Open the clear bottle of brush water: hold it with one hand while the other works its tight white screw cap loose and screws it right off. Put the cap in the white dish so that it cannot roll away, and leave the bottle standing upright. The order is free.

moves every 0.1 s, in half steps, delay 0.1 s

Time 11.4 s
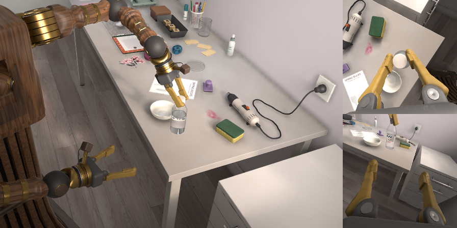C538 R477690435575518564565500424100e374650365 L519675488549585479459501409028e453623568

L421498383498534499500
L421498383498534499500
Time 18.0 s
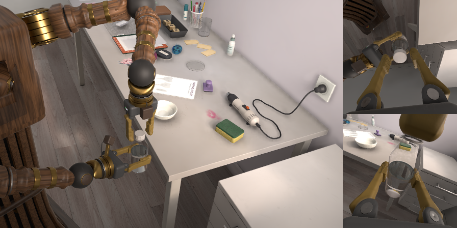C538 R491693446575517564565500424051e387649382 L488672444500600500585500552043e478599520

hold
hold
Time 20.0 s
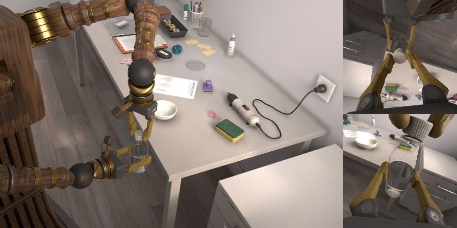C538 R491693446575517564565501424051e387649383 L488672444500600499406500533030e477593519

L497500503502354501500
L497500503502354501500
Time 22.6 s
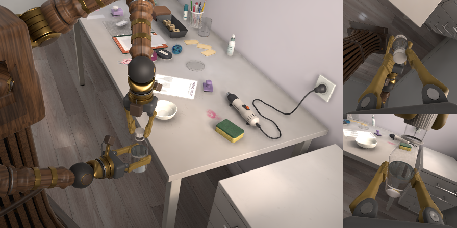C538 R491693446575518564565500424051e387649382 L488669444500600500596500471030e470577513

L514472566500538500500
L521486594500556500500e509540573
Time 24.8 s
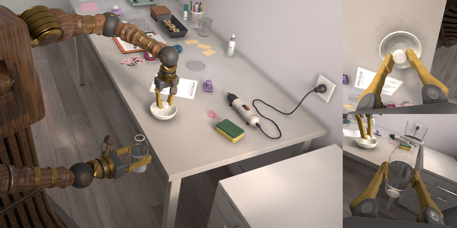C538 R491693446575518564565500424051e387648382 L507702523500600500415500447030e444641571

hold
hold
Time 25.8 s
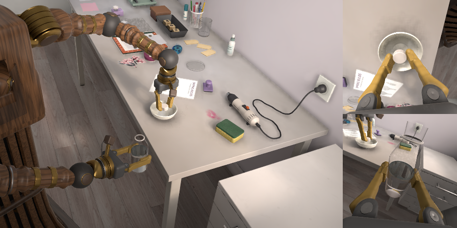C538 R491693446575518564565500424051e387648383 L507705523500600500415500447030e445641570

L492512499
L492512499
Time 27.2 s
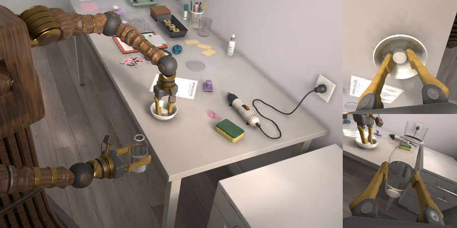C538 R491693446575518564565500424051e387648383 L507711523500600500415500447030e445640570

hold
hold
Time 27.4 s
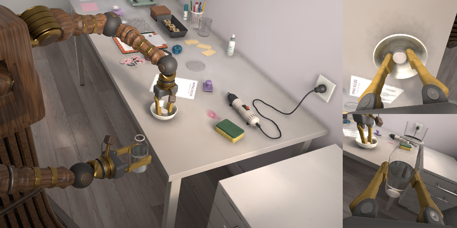C538 R491693446575518564565500424051e387648383 L507711523500600500415500447030e445640570

hold
L492498499500500500510
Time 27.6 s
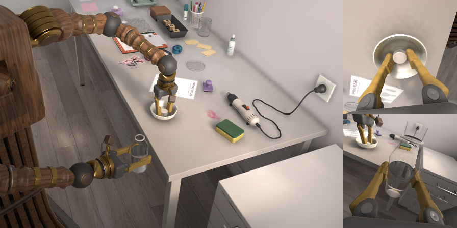C538 R491693446575518564565500424051e387648383 L507711523500600500415500447030e445640570

L490498499499500502506
L492496499
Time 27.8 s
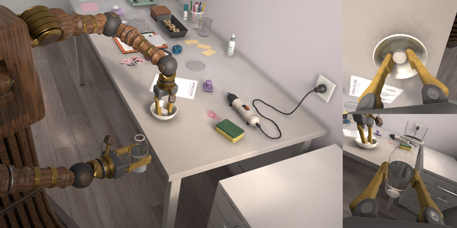C538 R491693446575518564565500424051e387648383 L507711523500600500415500447030e446640570

hold
L491496501498502499500
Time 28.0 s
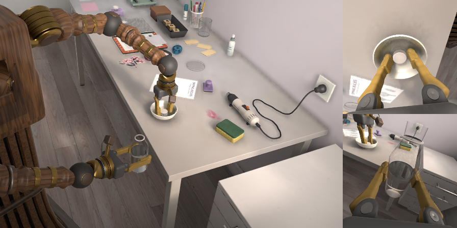C538 R491693446575518564565500424051e387648383 L507711523499600500415500447036e446640570

hold
hold
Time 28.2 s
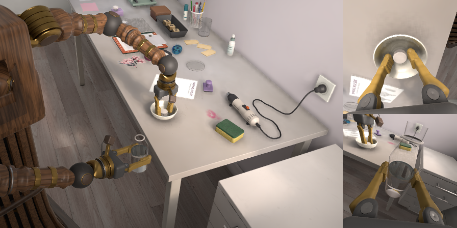C538 R491693446575518564565500424051e387648383 L507711523500600500415500447036e446640570

hold
L492494499
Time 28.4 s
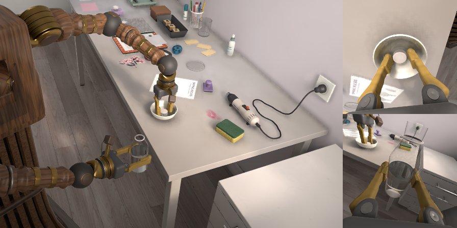C538 R491693446575518564565500424051e387648383 L507711523500600500415500447036e446640570

L492482499
L491464497498504499519
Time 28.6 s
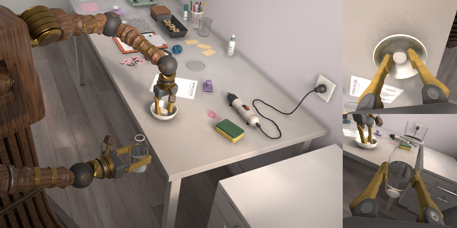C538 R491693446575518564565500424051e387648383 L507711523500600500415500447036e446640570

L488442485497516497500
L483426469496534494500
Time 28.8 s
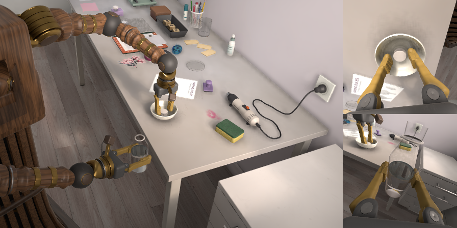C538 R491693446575518564565500424051e387648383 L507707522501600500414500449054e445640571

L476418439495564490500
L468420413493592483500
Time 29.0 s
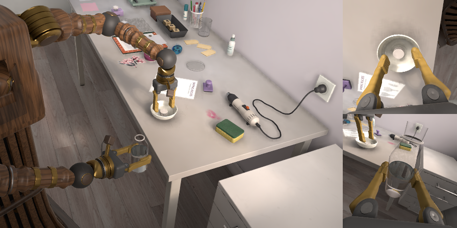C538 R491693446575518564565500424051e387648383 L506700519503600498408502460055e444640571

L463424395495610477500
L460428387496620473500
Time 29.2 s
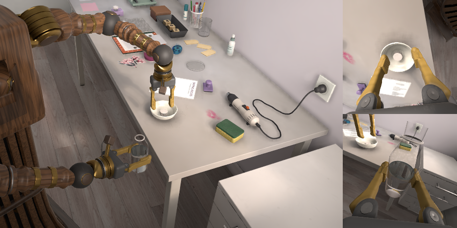C538 R491693446575518564565500424051e387648383 L504694511508600495401507487055e445639571

L458428385499624470500
L458428385504624470500
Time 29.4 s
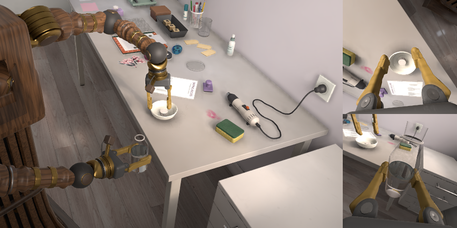C538 R491693446575518564565500424051e387648383 L502690504512599493402513512055e446638571

L458428385507624466500
L460428387510622465500
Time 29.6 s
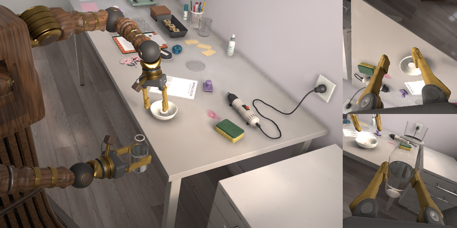C538 R491693446575518564565500424051e387648383 L498683492519597488417523551055e450633569

L460430387513620462500
L460430387516620459500
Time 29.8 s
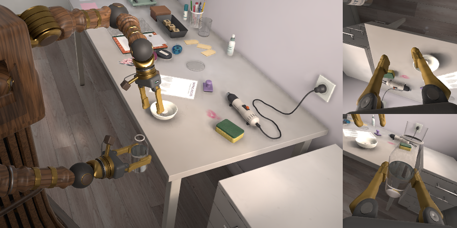C538 R491693446575518564565500424051e387648383 L496679485523596485434527570055e453630567

L461428384521618456500
L461430384523616455500e573324389
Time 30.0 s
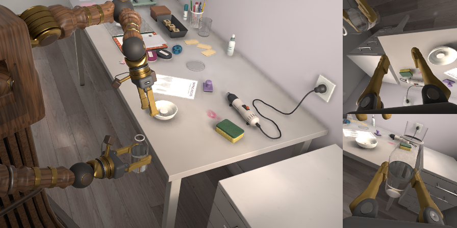C538 R491693446575518564565500424051e387648383 L493672474530593480471529591055e460618562

L461438382527614452500e565326370
L464452380529610451500e555340354
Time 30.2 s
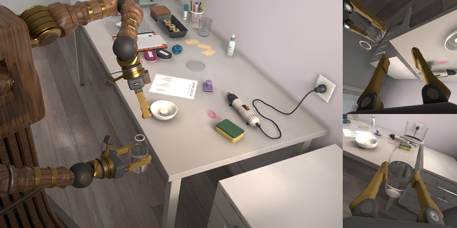C538 R491693446575518564565500424051e387648383 L490667464536591477505523597055e465605554

L468478386528598454500e549372348
L478506396523582461500
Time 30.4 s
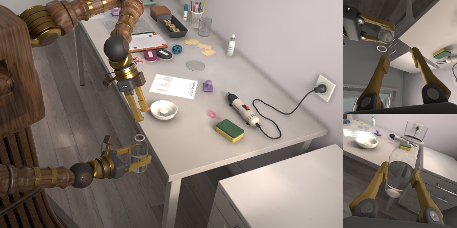C538 R491693446575518564565500424051e387648383 L488664455541587473534512593055e468594545

L493532420517556474500
L508546444509534484500
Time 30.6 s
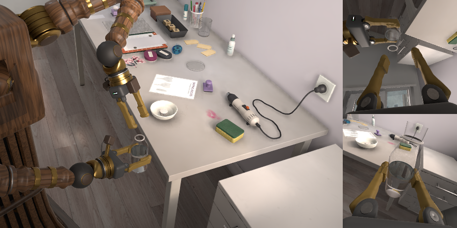C538 R491693446575518564565500424051e387648383 L487666448543585471552503585055e471589535

L516546465
L517540480501506498482
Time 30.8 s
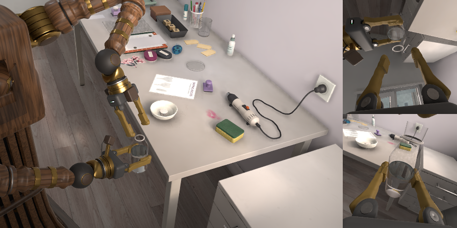C538 R491693446575518564565500424051e387648383 L488670444544585470557500582055e472588530

hold
L503512497
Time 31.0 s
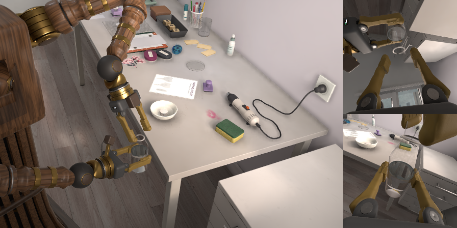C538 R491693446575518564565500424051e387648383 L489673443543585470558500581036e473589528

hold
L499500504498500499484
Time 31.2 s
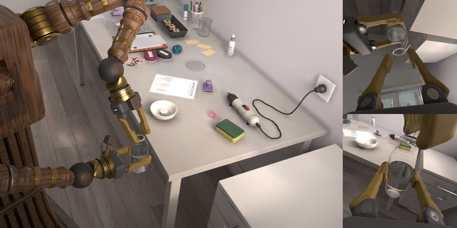C538 R491693446575518564565500424051e387648383 L489673442543585469558500581037e473589527

L499500504
hold
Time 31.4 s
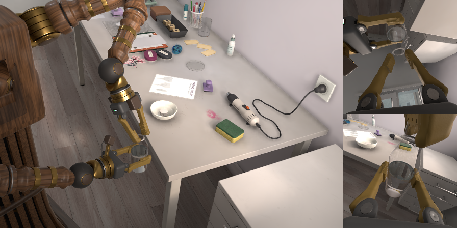C538 R491693446575518564565500424051e387648383 L490673442543585469558500581024e474589528

hold
hold
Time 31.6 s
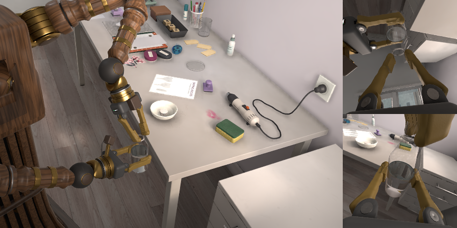C538 R491693446575518564565500424051e387648383 L490673442543585469558500581024e474589528

L497500503500500500496
hold
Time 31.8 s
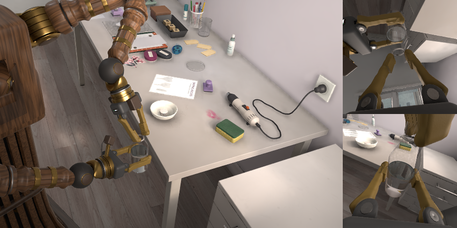C538 R491693446575518564565500424052e387648383 L490673442543585469558500581024e474589528

hold
hold
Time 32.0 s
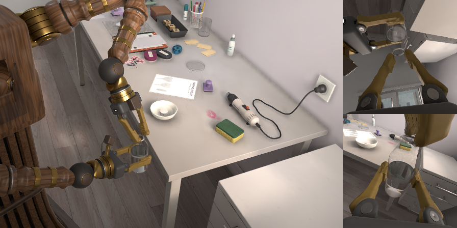C538 R491693446575518564565500424052e387648383 L490673442543585469558500581024e474589528

R492498504500500500540
R492498504500500500540
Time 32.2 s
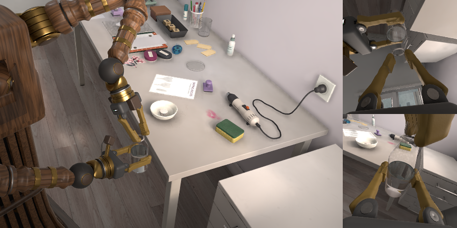C538 R491693446575518564565500424055e387648383 L490673442543585469558500581024e474589528

R492498504500500500540
R491500503500502500531
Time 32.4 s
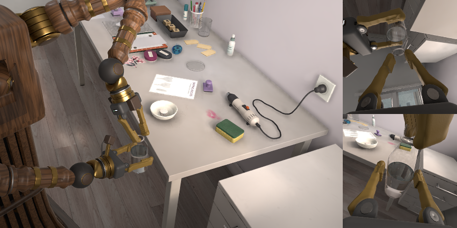C538 R491693446575518564565500424079e388648383 L490673442543585469558500581024e474590528

hold
hold
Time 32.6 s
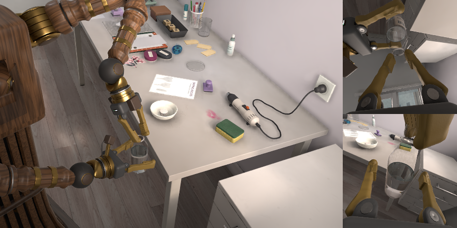C538 R491693446575517564565500424100e387648383 L490673442543585469558501581024e474590528

R491500501 L500496506
R484498497 L507496517500496500500
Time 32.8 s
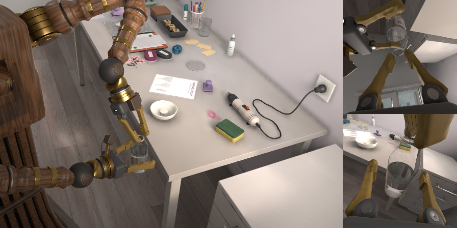C538 R491693446575517564565500424100e387649382 L490673442543585469558501581024e474590528

R476496490 L516498533500490500500
R461492478 L533498559500484500500
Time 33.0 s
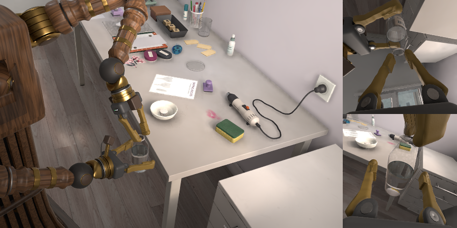C538 R490693445575517564565500424100e386649381 L491673444544585469557501582024e473590529

R448488468 L550498584501476498500e491528552
R439486461 L564498606503472499500e484538573
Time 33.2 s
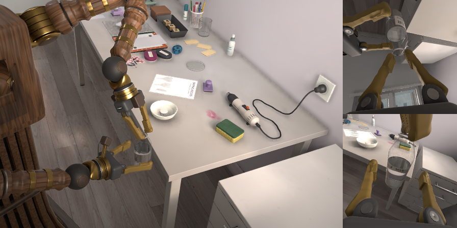C538 R487692443575518564565500424100e384649377 L494673449545585472552501585024e472592535

R436486458 L571496616503468499500
R444488465 L573496623502468501500
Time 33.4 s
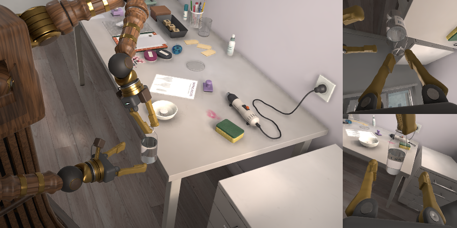C538 R484691440575518563565500424100e381650374 L498673456547585475547500588024e471594539

R458490475 L571496627500466500500
R472492489 L570496631500466500500e466578571
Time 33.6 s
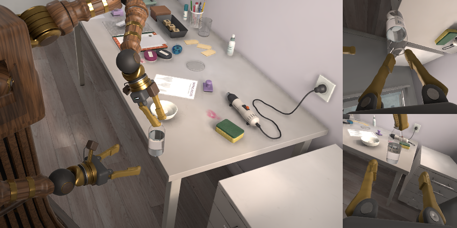C538 R480690437575518563564500424100e377650369 L504673465549585479540500592024e468600548

L570496631501466498500e465588560
L569496628501466498500
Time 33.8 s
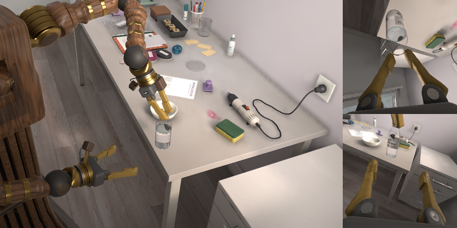C538 R478690435575518563565500424100e375650366 L512673476551585484529500596024e462614560

L568498626500466500500
L568498626500466500500e479542518
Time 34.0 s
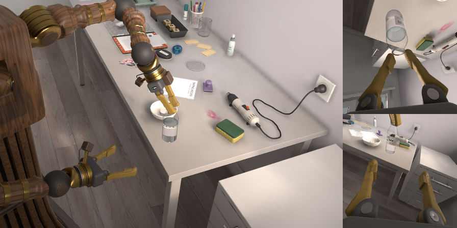C538 R478690435575518564565500424100e375650366 L516673483552585488523500597024e459620562

L568498626500468500500
L566496625501468498500
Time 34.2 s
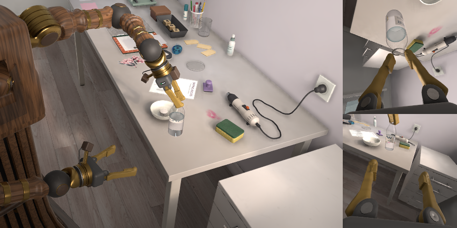C538 R478690435575518564565500424100e375650366 L523674495552585493511501599024e453631566

L566496625501468498500
L564496623501468498500
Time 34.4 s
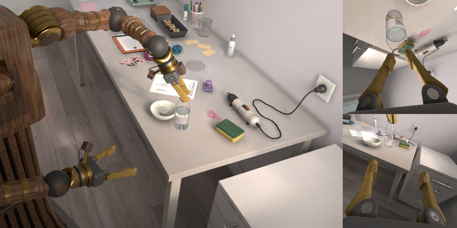C538 R478690435575517564565500424100e375650366 L529674505553585498503501600024e451635568

L563500616503470499500
L552510597500476500500
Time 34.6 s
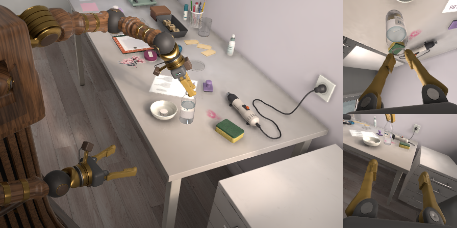C538 R478690435575518564565500424100e375650366 L534674514553585503494501600024e449636569

L538518576500482500500
L522522547
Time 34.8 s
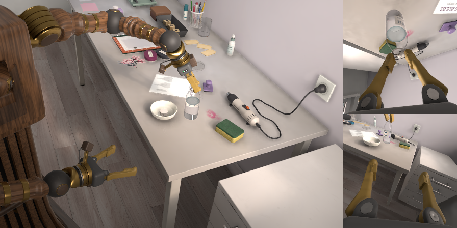C538 R478690435575518564565500424100e375650366 L538676521552585506488501599024e449637569

L510520527
hold
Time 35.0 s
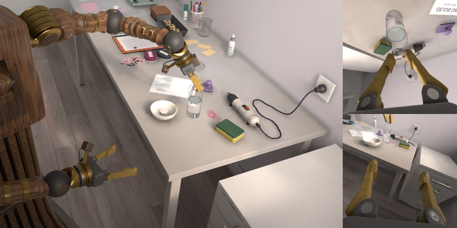C538 R478690435575518564565500424100e375650366 L540678524552585507486500599024e449637569

L497504503
hold
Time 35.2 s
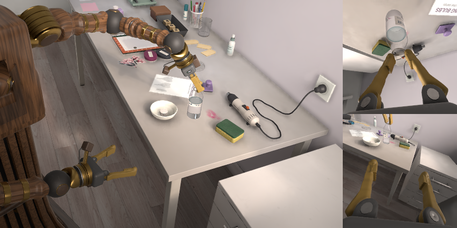C538 R478690435575518564565500424100e375650366 L540679524552585507486500599024e449637569

hold
hold
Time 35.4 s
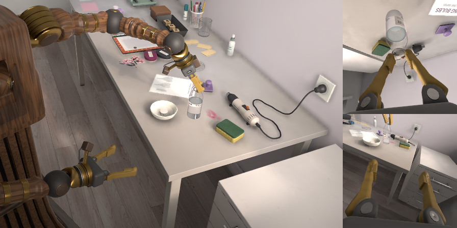C538 R478690435575518564565500424100e375650366 L540679524552585507486500599024e449637569

L494500500
L494504500
